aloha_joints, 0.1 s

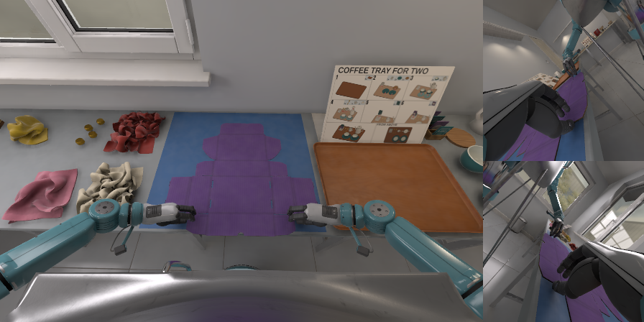R joints -4 43 -26 93 112 -49 -99, 305 -177 801, 11 46 -88, 22 85 47, 17, tips 15 32 124, 21 64 125, 4 64 125. L joints 3 50 -40 93 125 -41 -105, 307 176 801, 11 -46 -88, -21 86 -47, 17, tips 15 -33 123, 22 -64 125, 4 -64 125. Torso joints 382. Base. Head 0 56. Camera 115 0 1426, 56 0 -83, 0 -100 0
[0.060, 0.874, -0.693, 1.615, 2.174, -0.719, -1.832, 0.17, 0.015, -0.033, 0.123, 0.022, -0.064, 0.125, 0.004, -0.064, 0.125, -0.069, 0.754, -0.450, 1.624, 1.963, -0.849, -1.725, 0.18, 0.015, 0.032, 0.124, 0.021, 0.064, 0.125, 0.004, 0.064, 0.125, 0.382, 0.000, 0.000, 0.000, 0.000, 0.981]

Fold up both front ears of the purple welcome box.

[0.062, 0.872, -0.703, 1.632, 2.160, -0.702, -1.814, 0.25, 0.015, -0.025, 0.125, 0.022, -0.064, 0.125, 0.004, -0.064, 0.125, -0.067, 0.751, -0.461, 1.640, 1.946, -0.833, -1.704, 0.24, 0.015, 0.026, 0.125, 0.021, 0.063, 0.125, 0.004, 0.064, 0.125, 0.382, 0.000, 0.000, 0.000, 0.000, 0.980]
